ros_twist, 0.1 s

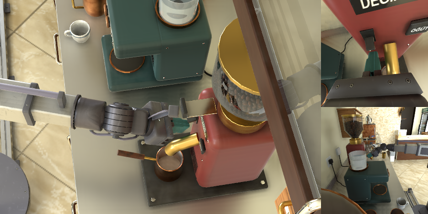R 733 -186 198, 86 0 -50, 0 -100 0, 0. Camera 529 -727 1430, 12 44 -89, 98 -17 4

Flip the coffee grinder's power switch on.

twist: {linear: {x: 0.005, y: 0.001, z: 0.024}, angular: {x: -0.01, y: -0.18, z: 0.00}}
gripper: {position: 0.000}
